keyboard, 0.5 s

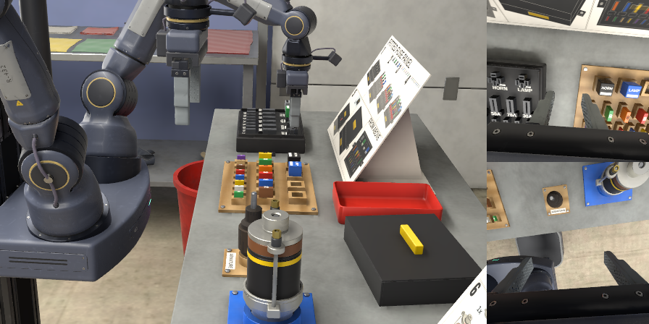R -79 305 1032, 0 100 0, -7 0 -100, 110. L 128 488 1559, 0 100 0, -2 0 -100, 42. Base. Camera 596, 1 36 93, 100 -2 0

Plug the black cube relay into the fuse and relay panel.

L> a2 f40 s72
